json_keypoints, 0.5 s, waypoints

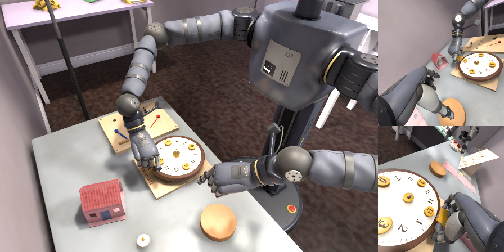R 572 -84 44, 0 0 -100, 5 100 0, 24, tips 16 20 106, 16 74 107, 6 45 65, -10 42 58, -21 42 52. L 487 162 155, -1 -28 -96, -79 60 -16, 65, tips 15 7 124, 15 -102 125, 6 -44 74, -10 -40 66, -22 -39 59. Base. Camera 787 428 726, -43 -60 -68, -82 57 1
{"right": {"points": [571.4, -83.6, 163.7, 570.5, -105.4, 43.7, 572.8, -61.6, 43.7], "thumb": [16.3, 20.2, 106.5], "index": [16.4, 73.5, 107.4], "middle": [6.5, 44.7, 65.0], "ring": [-9.7, 42.0, 57.6], "little": [-21.3, 41.5, 52.4]}, "left": {"points": [488.3, 194.8, 270.2, 453.3, 186.9, 148.1, 520.3, 136.1, 161.8], "thumb": [15.0, 7.5, 124.4], "index": [15.1, -101.6, 125.0], "middle": [6.1, -43.8, 74.3], "ring": [-10.2, -40.0, 65.9], "little": [-21.7, -39.4, 59.4]}, "base": [0.0, 0.0, 0.000]}

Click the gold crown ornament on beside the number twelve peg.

{"right": {"points": [571.9, -84.4, 158.3, 571.6, -98.7, 38.3, 572.7, -70.1, 38.3], "thumb": [17.3, 26.1, 105.5], "index": [17.4, 68.0, 106.4], "middle": [6.5, 44.7, 62.8], "ring": [-10.8, 43.0, 56.6], "little": [-21.6, 41.7, 51.7]}, "left": {"points": [488.3, 194.7, 270.3, 453.1, 187.0, 148.1, 520.4, 136.0, 161.9], "thumb": [14.9, 7.6, 124.8], "index": [15.0, -101.7, 125.0], "middle": [6.1, -43.8, 74.2], "ring": [-10.2, -40.0, 65.8], "little": [-21.4, -39.5, 59.4]}}
